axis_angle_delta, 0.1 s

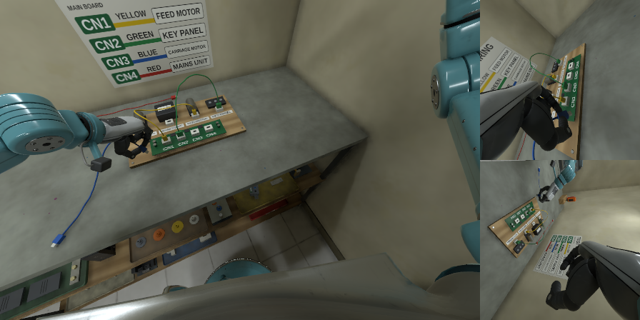R 658 -219 1172, 71 0 -71, 0 100 0, 16, tips 17 25 107, 17 68 108, 7 44 74. L 503 219 889, 11 12 -99, -85 53 -3, 3, tips 19 -33 107, 18 -58 109, 7 -45 63. Base. Camera 181 -11 1250, 56 -8 -83, -15 -99 0

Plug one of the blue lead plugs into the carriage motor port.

right position: 0.0 0.0 0.0; gripper: 1.6; thumb: 0.0 0.0 0.0; index: 0.0 0.0 0.0; middle: 0.0 0.0 -0.1
left position: 0.6 2.4 0.1; rotation: 0.54 -0.38 -0.75 10.1; gripper: 0.0; thumb: 0.0 -0.7 -0.4; index: 0.2 0.8 -0.5; middle: 0.0 0.0 0.0
base: 0.0 0.0 0.0
